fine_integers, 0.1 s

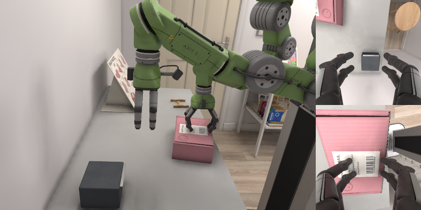R 332 -53 92, -6 1 -100, -99 15 6, 64, tips 18 -45 146, 18 35 146, -18 37 146, -18 -39 146. L 560 205 259, 0 0 -100, 0 100 0, 70, tips 19 43 147, 18 -43 147, -18 -44 146, -18 43 147. Base. Camera 561 772 543, -5 -92 -40, -100 3 6
33201,-5279,9172,20267,-23498,-798,6350,1849,-4479,14620,1842,3471,14594,-1842,3734,14639,-1842,-3882,14552,55991,20528,25918,6,-31395,-68,7048,1883,4344,14683,1842,-4304,14680,-1842,-4395,14649,-1842,4335,14655,0,0,0

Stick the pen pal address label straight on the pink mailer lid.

32442,-5286,8523,20128,-23342,-1025,4888,1849,-3579,14620,1842,3171,14594,-1842,3134,14539,-1842,-3182,14551,55970,20530,25945,6,-31398,-71,7067,1886,4341,14686,1842,-4331,14681,-1842,-4392,14655,-1842,4314,14655,15,1,0
